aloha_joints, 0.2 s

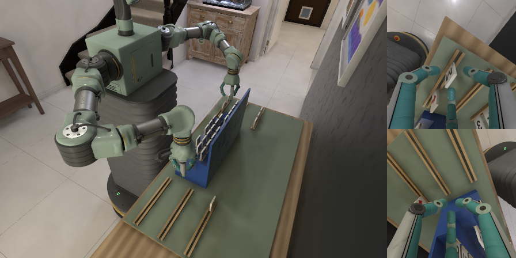R joints 91 53 -93 115 -126 105 89, 459 -262 148, 5 -1 -100, -50 87 -3, 19, tips 0 -18 146, 16 9 147, -15 8 146. L joints 71 78 -86 116 -129 91 72, 388 420 64, 5 0 -100, 50 87 2, 53, tips 0 34 146, 30 -17 146, -30 -17 146. Torso joints 371. Base. Camera 704 -700 804, -33 67 -67, 88 48 4
[1.239, 1.356, -1.501, 2.018, -2.249, 1.587, 1.260, 0.37, 0.000, 0.034, 0.146, 0.030, -0.017, 0.146, -0.030, -0.017, 0.146, 1.585, 0.926, -1.622, 1.999, -2.207, 1.826, 1.550, 0.14, 0.000, -0.018, 0.146, 0.016, 0.009, 0.147, -0.015, 0.008, 0.146, 0.371, 0.000, 0.000, 0.000]

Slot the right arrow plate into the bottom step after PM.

[1.242, 1.356, -1.500, 2.017, -2.249, 1.589, 1.250, 0.37, 0.000, 0.035, 0.146, 0.029, -0.017, 0.146, -0.030, -0.017, 0.146, 1.585, 0.926, -1.622, 1.999, -2.207, 1.826, 1.549, 0.14, 0.000, -0.017, 0.146, 0.016, 0.009, 0.147, -0.015, 0.008, 0.146, 0.371, 0.000, 0.000, 0.000]
